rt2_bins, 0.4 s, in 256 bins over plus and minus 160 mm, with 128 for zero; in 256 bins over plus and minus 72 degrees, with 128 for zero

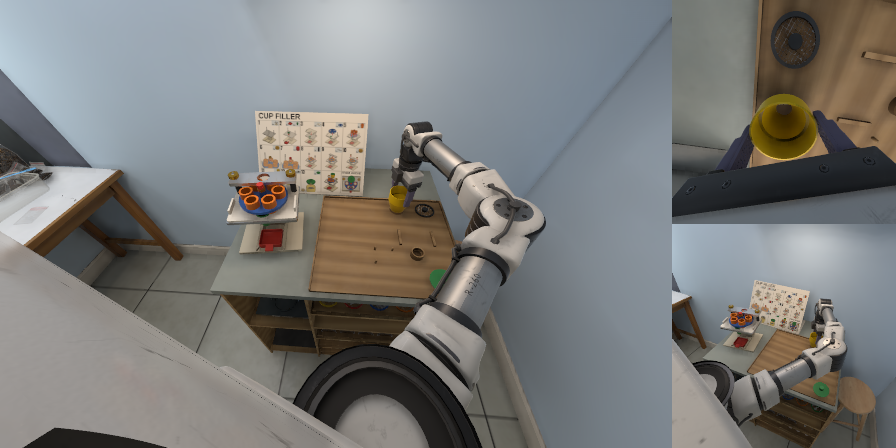R 889 76 879, 1 1 -100, -73 -68 -1, 78. Base. Camera 242 33 1400, 61 28 -74, 41 -91 0

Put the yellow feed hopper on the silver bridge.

0 128 128 137 128 128 128 95 128 128 128
